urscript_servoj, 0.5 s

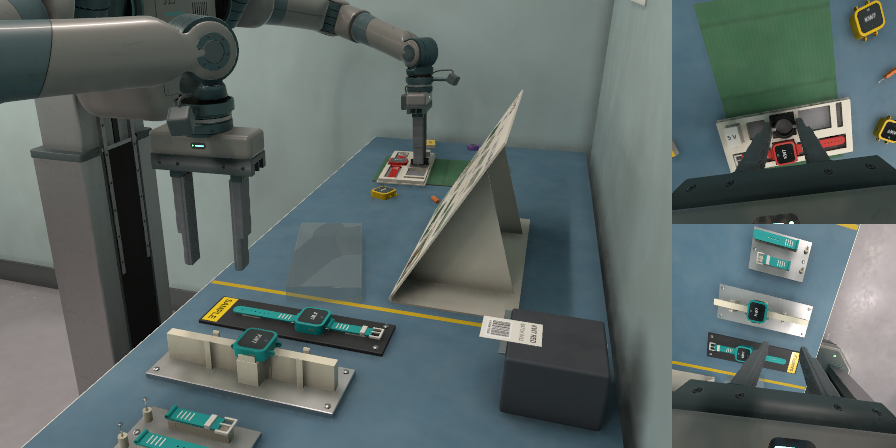R joints 67 81 -71 135 -95 90 -42, 391 -409 137, -1 0 -100, -100 -8 0, 57. L joints 56 78 -72 113 78 -74 38, 480 475 35, 6 -6 -100, 6 -100 6, 45. Torso joints 691. Base. Camera 769 -1042 472, -30 88 -38, 95 32 -1
servoj([1.1668, 1.4221, -1.2327, 2.3533, -1.6523, 1.5687, -0.7298]) # right
rq_move(141) # right
servoj([0.9798, 1.3595, -1.2590, 1.9655, 1.3696, -1.2877, 0.6649]) # left
rq_move(165) # left
set_torso([0.691])
set_base([0.000, 0.000, 0.0000])

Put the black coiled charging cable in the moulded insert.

servoj([1.1667, 1.4213, -1.2329, 2.3521, -1.6525, 1.5690, -0.7301]) # right
servoj([0.9868, 1.3323, -1.2655, 1.9510, 1.3546, -1.3358, 0.6760]) # left
rq_move(174) # left
set_base([0.000, 0.000, -0.0004])
